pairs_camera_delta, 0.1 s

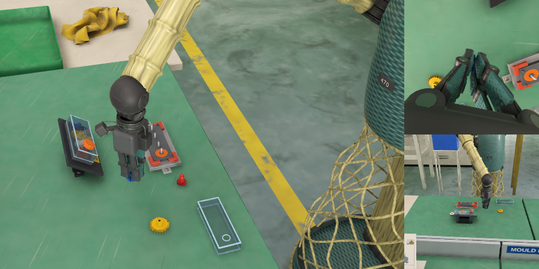R -174 91 1272, -6 77 63, 38 -57 73, 7. Base. Camera 961, 4 -78 -63

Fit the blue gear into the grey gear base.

position x=+6 y=-42 z=+32 rotation rx=+0.7 ry=-6.3 rz=-5.7 grip=-7 | base forward=+0 left=+0 turn_left=+0.0
